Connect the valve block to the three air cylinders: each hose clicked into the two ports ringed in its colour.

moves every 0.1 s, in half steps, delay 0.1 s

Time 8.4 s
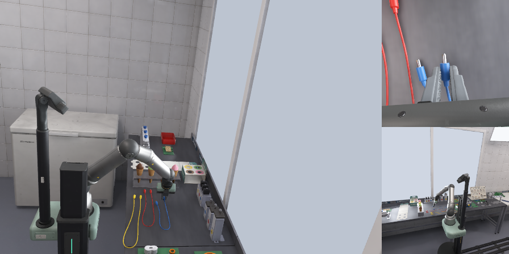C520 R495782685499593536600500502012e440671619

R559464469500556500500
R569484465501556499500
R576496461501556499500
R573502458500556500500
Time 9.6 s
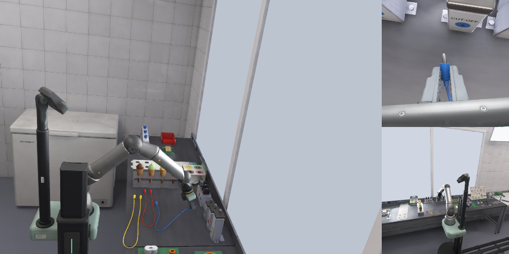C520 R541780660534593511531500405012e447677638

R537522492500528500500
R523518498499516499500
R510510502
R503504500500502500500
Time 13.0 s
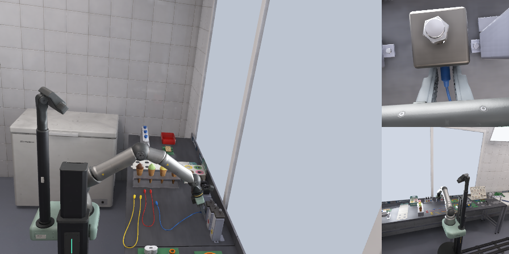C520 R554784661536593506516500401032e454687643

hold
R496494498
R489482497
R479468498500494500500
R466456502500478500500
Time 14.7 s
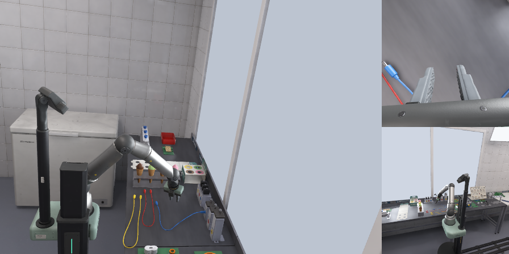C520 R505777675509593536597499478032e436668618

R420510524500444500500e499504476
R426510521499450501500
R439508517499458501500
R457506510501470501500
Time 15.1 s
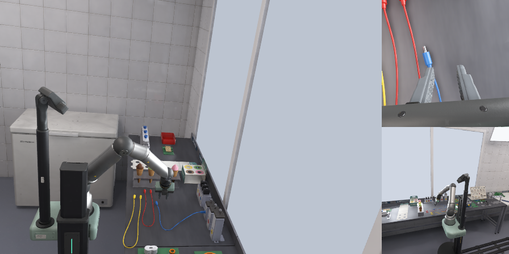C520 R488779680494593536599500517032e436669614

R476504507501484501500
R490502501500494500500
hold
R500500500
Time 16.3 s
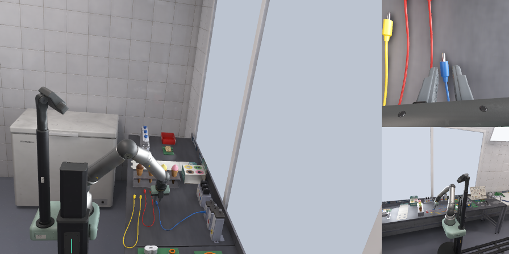C520 R483790684490593535596500528020e442674616

R499520501
R500510500499500501500
R501504499
hold
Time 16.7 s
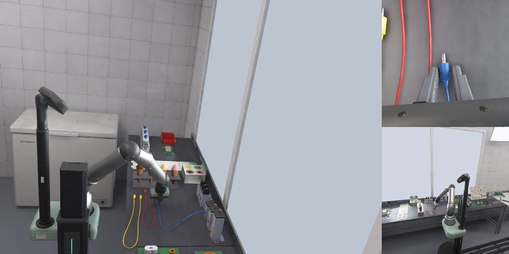C520 R483793684489593535596501528020e444675616

R500500500
R500500500501500499480
hold
R500500500500500500500
hold
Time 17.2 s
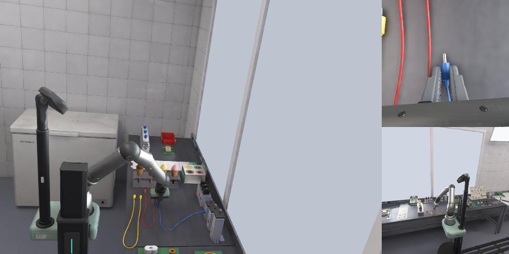C520 R483793684490593535596500528012e444675616

hold
hold
R500488500500504500500
R500474500500508500500
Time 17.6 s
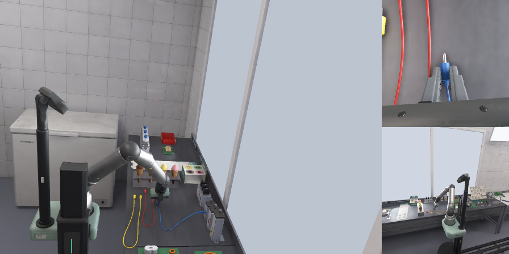C520 R483793684490593535596500528012e444675616

R504458502500522500500
R514448503500536500500
R530444508500548500500
R549448511500554500500
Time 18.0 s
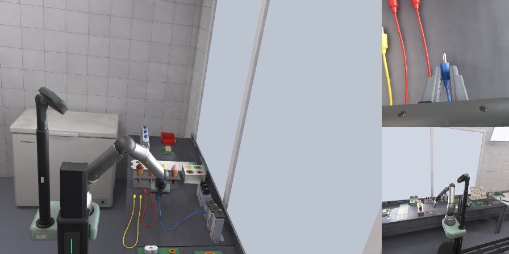C520 R486782684499593537600500502012e435667619

R565466516500554500500
R576486519500556500500
R582498519500556500500
R580500517500556500500
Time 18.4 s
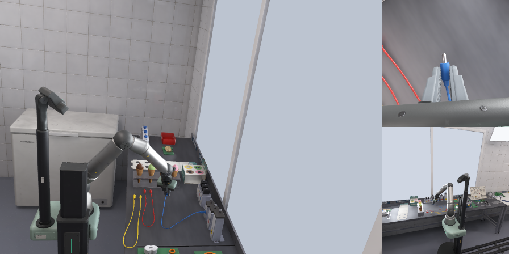C520 R500777688512593534594501465012e434665626

R580502517501556499500
R580502517500556497500
R580504515499556499500
R580504515500556500500
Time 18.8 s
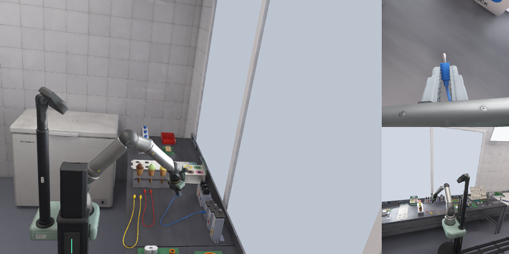C520 R518778691526593526571501429012e438669639

R577508514500556500500
R575512514499556499500
R566520511499552499500
R556524507499544499500
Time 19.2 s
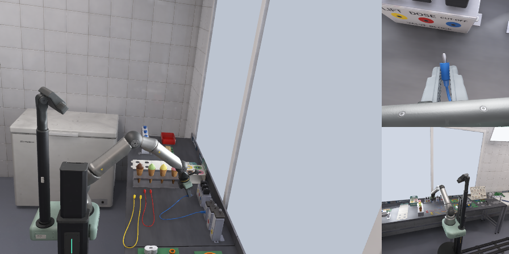C520 R535780694534593513535500406012e442677656

R540522504500530500500
R523518503500516500500
R508510500
hold
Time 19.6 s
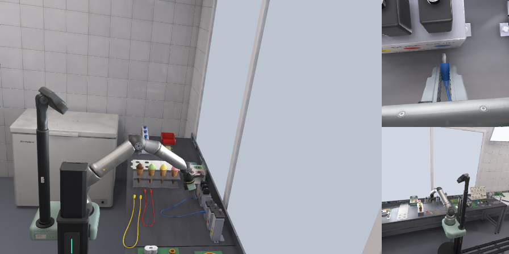C520 R542784695536593506516500401012e446686665

hold
R507500502501500499500
R515500505
R518500505500500497500
R517500503
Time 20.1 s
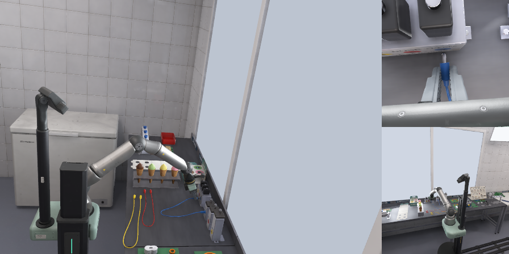C520 R544784696537593506516500401012e448688665

R517500503
R521500502
R525500503
R525502503
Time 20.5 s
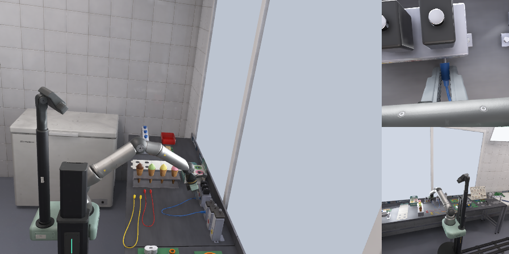C520 R547784696536593506516500401012e450690666

R530502505
R528502503502500496500
R528502503
R530502505
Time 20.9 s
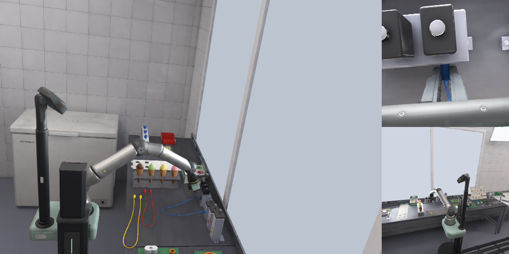C520 R548784696535594506516500401012e451692666

hold
hold
R532502505
R535502505
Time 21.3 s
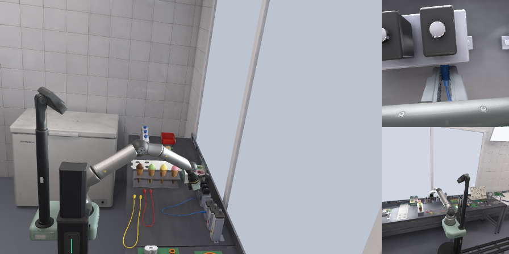C520 R548784696533594506516500401012e451693665

hold
hold
R523502503
R511502500
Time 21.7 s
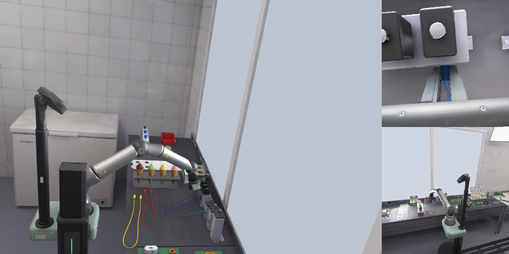C520 R548784696533594505516500401012e452693666

R503502500
R497502497
R496502498
hold
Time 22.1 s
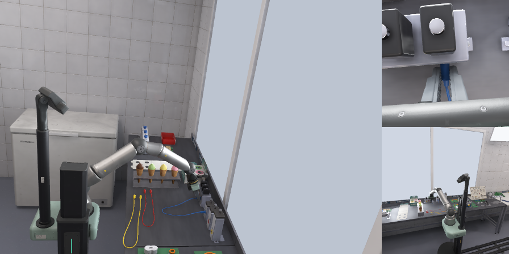C520 R548784696538592507516501401012e449690665

hold
R500500500500500500500
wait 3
R500500500500500500520
hold
hold
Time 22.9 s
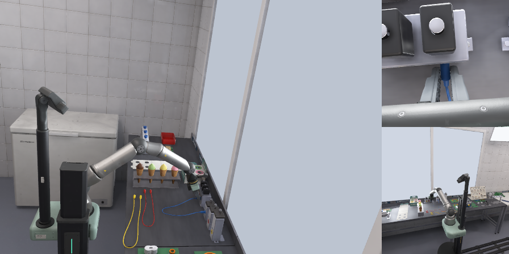C520 R548784696538592507516501401032e449690665

hold
R497496500
R490488498
R483476497499496501500
R473460498499486501500
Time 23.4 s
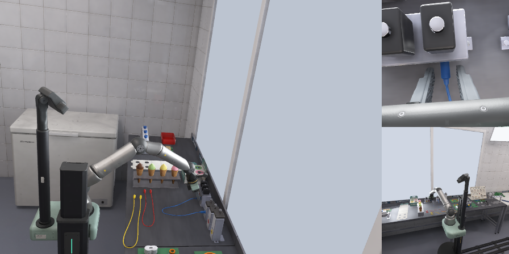C520 R547782696538592507517500401032e448687665

R459456503500472500500
R435462510500458500500
R418476515499450501500
R408494522499446501500
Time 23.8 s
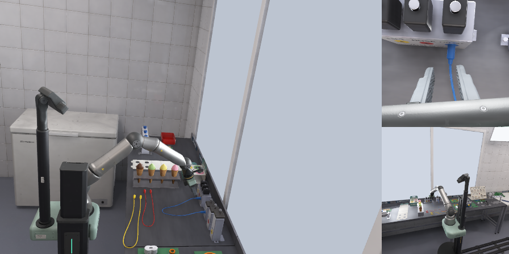C520 R535774698535592515541500409032e440675656

R405508525500444503500
R403512523500444503500
R402512522501444501500
R403512523500444500500
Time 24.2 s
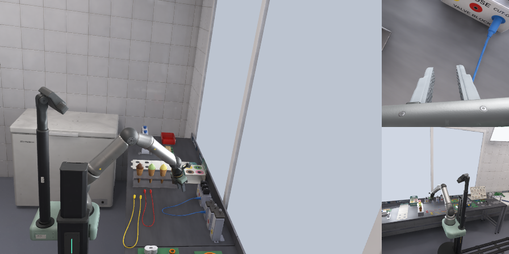C520 R517775702526593526571500430032e436670649

R403512523499444501500
R402512522499442501500
R403512520500444500500
R405512519501446501500
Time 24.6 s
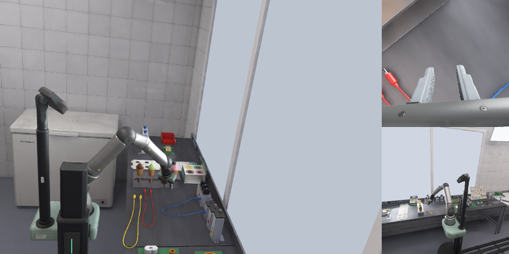C520 R495777707513593534594500466032e434666641

R410510519500448503500
R425508514499456501500
R442508511499466501500
R460506508500478500500e506504492
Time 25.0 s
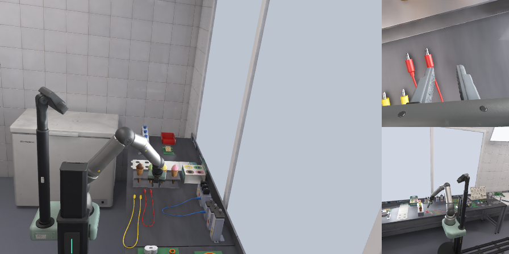C520 R474780712497593536600500507032e433665637

R479502504500488500500
R493500501
hold
hold
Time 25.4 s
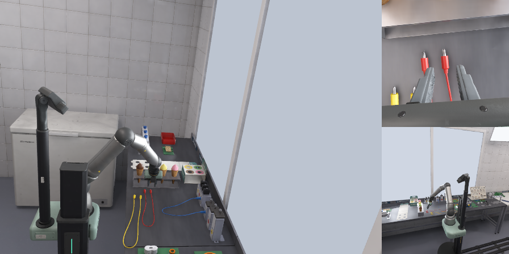C520 R470780713495593536599500516032e434665637

hold
R498512504
R497526508500498500500
R497540511
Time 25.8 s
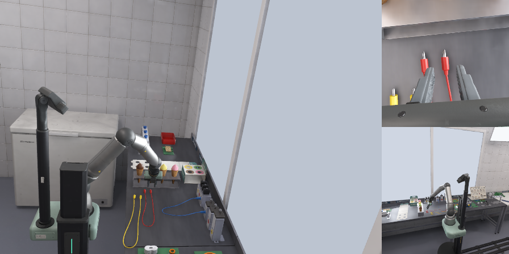C520 R470783714494593536599500516032e435667638

R498546510
R497544508
R499534501
R500520500
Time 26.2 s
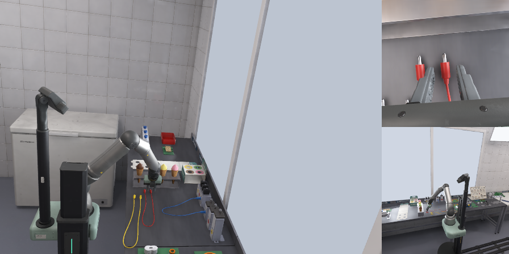C520 R469791715494593536599500516032e440671640

R500512500
hold
hold
R500500500500500500468
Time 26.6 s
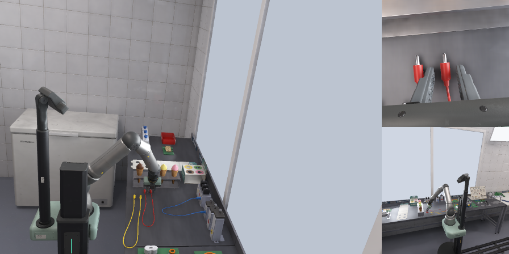C520 R469794715494593536599500516032e441672641

R500500500
hold
hold
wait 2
R500486500500502500500
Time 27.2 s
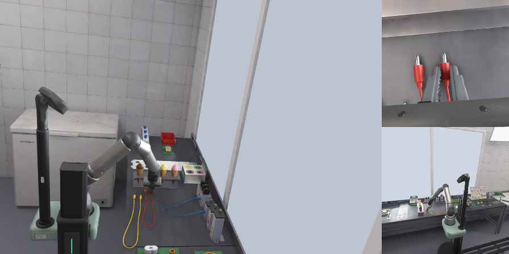C520 R469794715494593536599500516012e441672641

R501468499500506500500
R509444492500518500500
R523428481500530500500
R549438453500538500500
